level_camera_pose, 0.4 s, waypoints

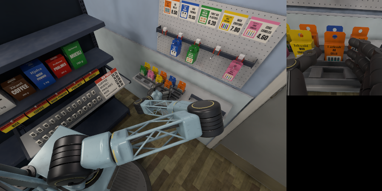R 143 785 701, 67 14 73, 73 0 -68, 63, tips 0 -44 176, 30 42 178, 0 42 179, -30 42 178. Base. Camera 835, -3 78 62, 100 4 0
R536696425567514573573500432063t500500500i500500500m500500500r500500500 B500500500

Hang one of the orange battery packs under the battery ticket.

R540697429567514573574500432063t500499500i500499500r500501500
